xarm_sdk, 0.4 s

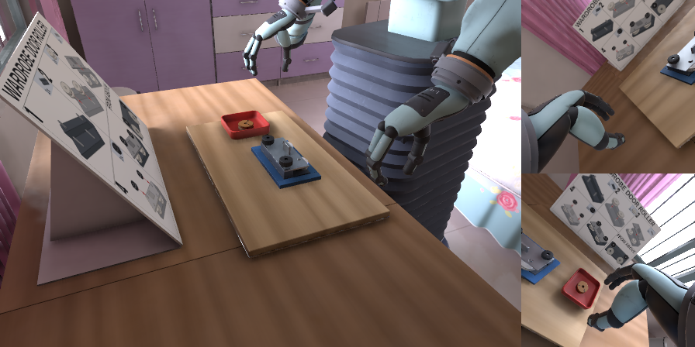R 393 -64 144, 1 1 -100, 95 -33 0, 55, tips 12 5 104, 20 73 105, 6 73 105. L 473 334 129, 0 0 -100, -98 21 0, 33, tips 13 -16 105, 20 -62 105, 5 -62 105. Base. Camera 838 569 392, -46 -69 -55, -83 56 0
right.set_servo_cartesian([393.1, -63.9, 144.4, 179.9, -0.7, 70.9])
right.set_gripper_position(583)
right.move_thumb(12.4, 5.4, 104.1)
right.move_index(20.0, 73.3, 105.3)
right.move_middle(5.6, 73.3, 105.3)
left.set_servo_cartesian([472.8, 334.0, 129.4, 179.9, 0.2, -101.9])
left.set_gripper_position(351)
left.move_thumb(13.1, -16.4, 104.5)
left.move_index(19.9, -62.1, 105.5)
left.move_middle(5.4, -62.3, 105.1)
base.move(0.0, 0.0, 0.0)

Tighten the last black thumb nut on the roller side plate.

right.set_servo_cartesian([379.3, -84.0, 148.1, 180.1, 0.1, 77.5])
right.move_thumb(12.4, 5.3, 104.1)
right.move_index(19.9, 73.4, 105.3)
right.move_middle(5.5, 73.4, 105.3)
left.set_servo_cartesian([472.7, 334.2, 129.4, 179.9, 0.2, -101.9])
left.set_gripper_position(352)
left.move_thumb(13.1, -16.3, 104.5)
left.move_index(19.9, -62.2, 105.4)
left.move_middle(5.4, -62.1, 105.1)
base.move(-0.1, 0.0, 0.0)
